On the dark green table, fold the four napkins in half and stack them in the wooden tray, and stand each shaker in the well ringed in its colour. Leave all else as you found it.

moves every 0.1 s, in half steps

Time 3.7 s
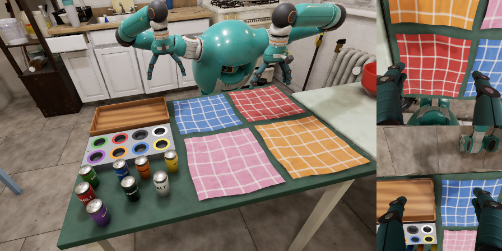C538 R464581450501600499598500520126t500425646i512574647m488574647e416552499 L567589428501600500402501480126t500575645i512426647m488426647e631542466

B502489497
B502492498
B501496499
hold
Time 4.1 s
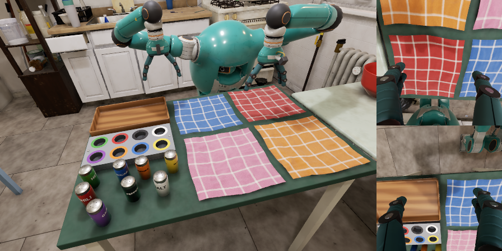C538 R460581450501600499598500520126t500425646i512574647m488574647e412552499 L563589427501600500402501481126t500575645i512426647m488426647e627542464

hold
hold
hold
L503502503500494500500t500495500i500505500m500505500
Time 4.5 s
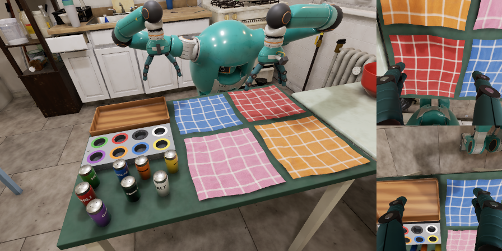C538 R460581450500600499598500520126t500425646i512574647m488574647e412552499 L563589427501600500402501480126t500575645i512426647m488426647e627542464

L509502505500488500500t500488500i500512500m500512500
L513504506500486500500t500488500i500512500m500512500
L512504508500484500500t500490500i500511500m500511500
L513504511500480500500t500493500i500511500m500511500
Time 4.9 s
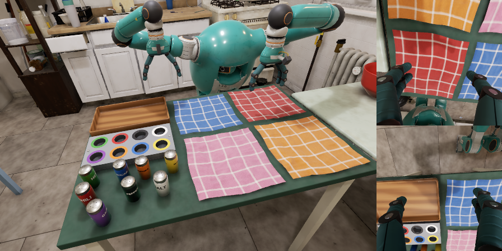C538 R460581450500600499598500520126t500425646i512574647m488574647e412552499 L565589428501600500405501470105t500562646i512440647m488440647e630542465

L515504511500478500500t500495500i500511500m500511500
L518506510500478500500t500495500i500511500m500511500
L520506511500476500500t500494500i500511500m500511500
L521506513500472500500t500492500i500511500m500511500
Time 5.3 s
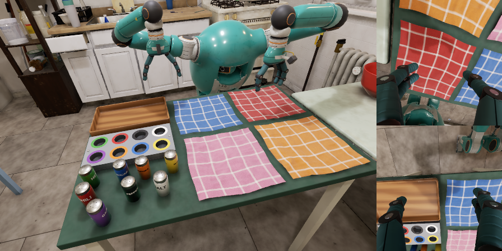C538 R460581450500600499598500520126t500425646i512574647m488574647e412552499 L568590430500600500410500456088t500556646i512451647m488451647e634541467

L520506515500472500500t500491500i500504500m500504500
L523508514500472500500t500491500i500505500m500505500
L523508514500468500500t500491500
L524508516502468501500t500501500
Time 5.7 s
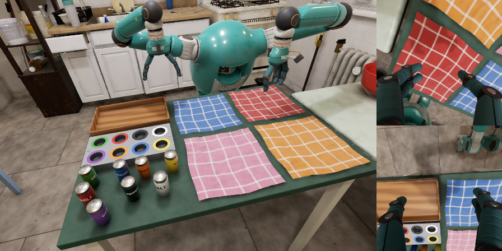C538 R460581450500600499598500520126t500425646i512574647m488574647e412552499 L574592434500600500424500435068t500544646i512460647m488460647e639541470

L524508516502468501500t500490499i500511499m500511499e525492519
L526508517500466500500t500500499i500501500m500501500
L526506517500466500500t500486498i500508499m500508499
L526508517500466500500t500501500i500495500m500495500
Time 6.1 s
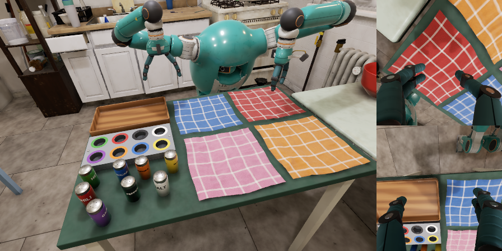C538 R460581450500600499598500520126t500425646i512574647m488574647e412552499 L580594438500600500443500418057t500539645i512465647m488465647e645540474

L524508516500466500500t500501500
L524508516500468500500
L524508516500468500500
L525508514500468500500i500499500m500499500
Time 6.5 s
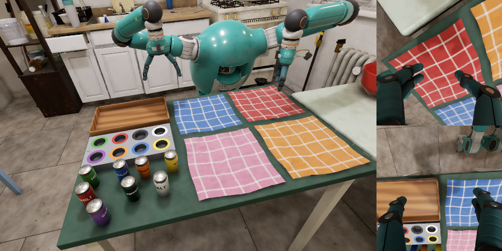C538 R460581450500600499598500520126t500425646i512574647m488574647e412552499 L585596441500600500466500406061t500540645i512461647m488461647e651540478

L525508514502468501500
L522508516502470501500
L520506515500472500500
L521506513500472500500e515494520
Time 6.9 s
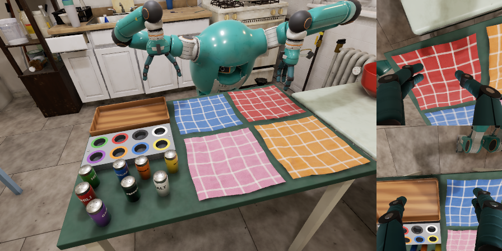C538 R460581450500600499598500520126t500425646i512574647m488574647e412552499 L590597444500600500486500401061t500540645i512461647m488461647e655540482

L520506511500474500500
L517506512500476500500
L518506510500478500500
L516504509500482500500
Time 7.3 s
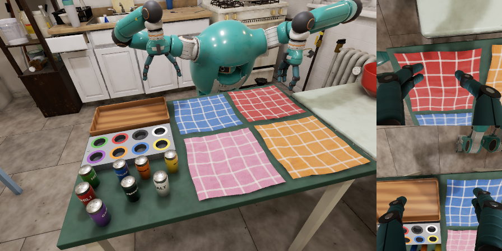C538 R460581450500600499598500520126t500425646i512574647m488574647e412552499 L594599447500600500506500400061t500540645i512461647m488461647e659540486

L512504508500484500500
L510504508500484500500
L510502508501486498500
hold
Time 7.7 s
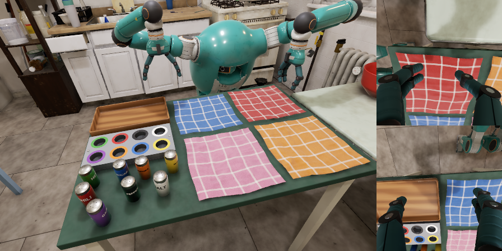C538 R460581450500600499598500520126t500425646i512574647m488574647e412552499 L597599449500600500520500402061t500540645i512461647m488461647e661540489

hold
hold
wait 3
R498502499
R498502499499500497500
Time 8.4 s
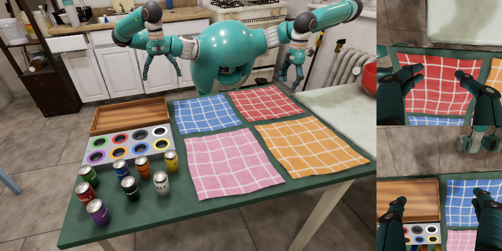C538 R460581450500600499598500520126t500425646i512574647m488574647e412552499 L597599449500600500520500402061t500540645i512461647m488461647e661540489

R497502501e497508503
R496504501501498498500e496512501
R496504499499498496500e497510503
R496504499499498496500e496510505
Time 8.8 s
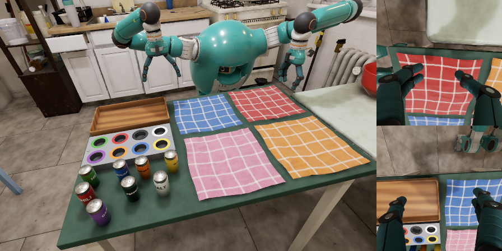C538 R460582450504600498598497521126t500425646i512574647m488574647e411554500 L597600449500600500520500402061t500540645i512461647m488461647e661540489

R496506499499498496500e496510505 L500500500
R496506499499498496500e494514504
R496506499499498496500e494514504
R496508499500496494500e494516504
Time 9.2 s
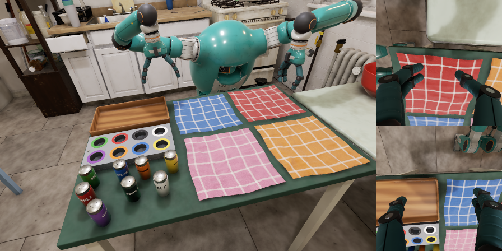C538 R459584449507600498597493523126t500425646i512574647m488574647e410556501 L597599449500600500520500402061t500540645i512461647m488461647e661540489

R496510499498496493500e494520506
R497512497499496491500e494522504
R499512496499496491500e495520503
R499512496499496491500e493526502
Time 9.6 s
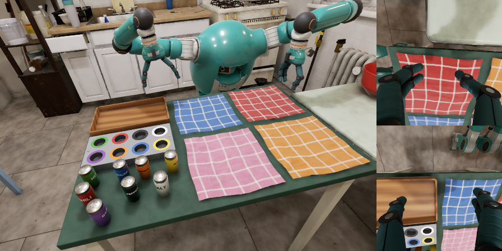C538 R459586449514599497596487526126t500425646i512574647m488574647e409561502 L597599449500600500520500402061t500540645i512461647m488461647e661540489

R499514496499494491500e494530498
R502516494499494489500e497526497
R504518493499494489500e496526499
R507518492497492489500e498530493
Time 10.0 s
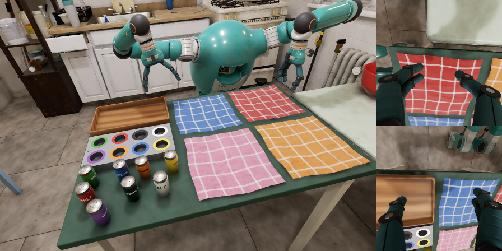C538 R459590447522598498593480531126t500425646i512574647m488574647e408567502 L597600449500600500520500402061t500540645i512461647m488461647e661540489

R509518490498490487500e496538492
R512518489498490487500e500534487
R515520488498490487500e500536487
R516520489498488487500e501538484
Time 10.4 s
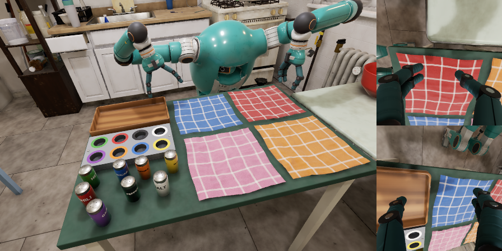C538 R462594445531595498588472537126t500425646i512574647m488574647e407575499 L597600449500600500520500402061t500540645i512461647m488461647e661540489

R521518486498486487500e503536478
R526520485499484485500e506538477 Le501498503
R530520485499484485500e509538472
R535516484496482486500e510538470
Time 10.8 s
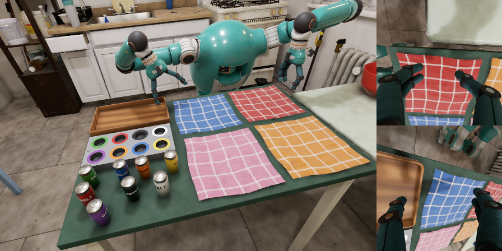C538 R468598442541591502580463548126t500425646i512574647m488574647e409583494 L597599449500600500521500402061t500540645i512461647m488461647e661540489

R539516483496482486500e514532465
R544516483496480486500e514534465
R545512483496478486500e517530461
R552510483496478486500e520530458
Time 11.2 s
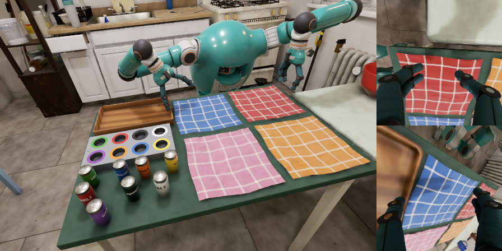C538 R479601438550586507566457562126t500423644i512574647m488574647e412590486 L597599449500600500520500402061t500540645i512461647m488461647e661540489

R554506484496476488500t500503501e524526453
R557506487496474488500e526522452
R559504488496474488500t500504502e529520451
R561502488495476490500e531514449
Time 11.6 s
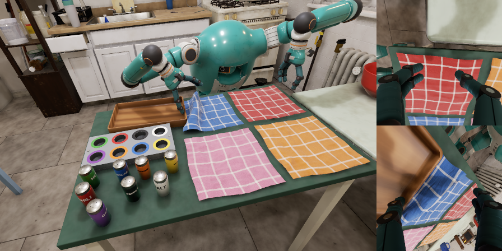C538 R492602435555583514549455574126t500423645i512574647m488574647e418595475 L597599449501600500520500402061t500540645i512461647m488461647e661540489

R562500491494476492500t500504502e534510448
R563498494494474494500t500504502e537506447
R563496494495474496500e539500446
R561494495494476498500t500503501e540498448
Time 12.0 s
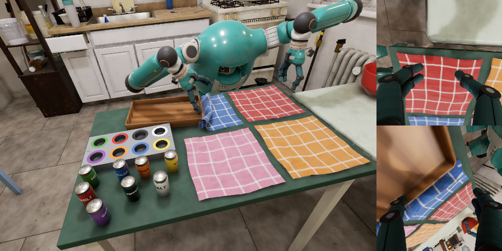C538 R505602434554582521533457584126t500426646i512574647m488574647e425596463 L597599449501600500520500402061t500540645i512461647m488461647e661540489

R559494499494476500500e542492449
R559494500494476500500e544488451
R558492502493476502500t500501500e543480453
R555490506491476503500e542474457
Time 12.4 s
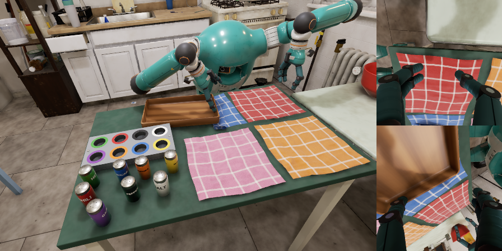C538 R518600434548584526518462591126t500427646i512574647m488574647e435592452 L597600449501600500520500402061t500540645i512461647m488461647e661540489

R551490506490478505500e543470459
R549490506491478508500t500499500e544468462
R546490507491480508500e543464466
R542490507489480507500e539462471
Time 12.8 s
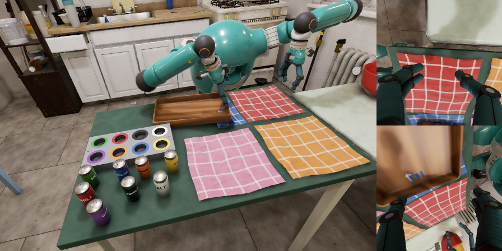C538 R528598436538588527505469595126t500426646i512574647m488574647e445585444 L597599449500600500520500402061t500540645i512461647m488461647e661540489

R537490508489480509500e540458473
R534490507488484511500t500499500e539454477
R531490508488486511500e536458480
R527490507488486511500e537458483
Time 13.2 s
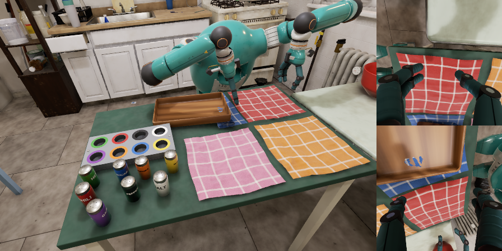C538 R536596437527594523495478597126t500425646i512574647m488574647e453576438 L597600449500600500520500402061t500540645i512461647m488461647e661540489

R524490504488486511500e529454489
R520490504488488511500e528452492
R518492504488490511500e530458493 L500500500
R516492503488490511500e525460496
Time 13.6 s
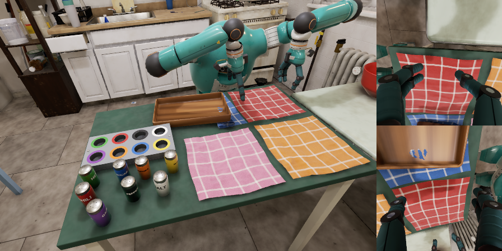C538 R540594438517597516487486598126t500425646i512574647m488574647e460566436 L597600449500600500520500402061t500540645i512461647m488461647e661540489

R512492502490492511500e522460497
R510490501491494510500e521462501
R508492501491494510500e518464502
R506494500491494510500e516466503
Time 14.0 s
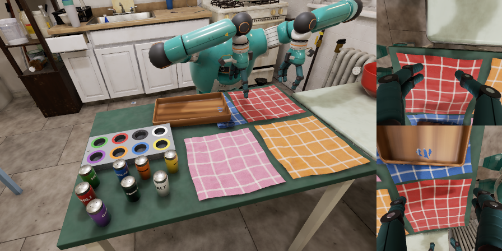C538 R542592438508599509483492598126t500425646i512574647m488574647e465557436 L597600449500600500520500402061t500540645i512461647m488461647e661540489

R505494497491494508500
R505492497492496506500e513472504
R503494499492498506500e511472506
R502494501494498506500
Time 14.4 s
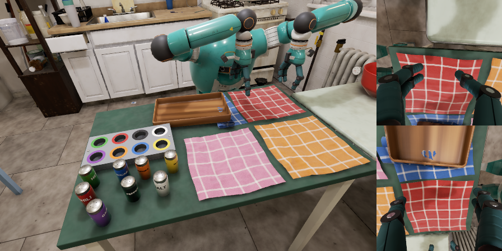C538 R543591438503600503481498598126t500425646i512574647m488574647e468551437 L597599449500600500520500402061t500540645i512461647m488461647e661540489

R503496499496498505500e509482503
R501496498497498503500e504480506
R501496498497498503500
hold
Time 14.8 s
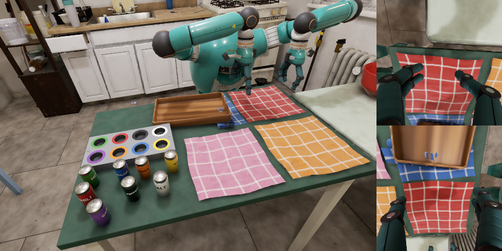C538 R543590437500600501479499598126t500425646i512574647m488574647e470548437 L597600449500600500520500402061t500540645i512461647m488461647e661540489

R500498500498500499500
hold
R500500500
hold
hold
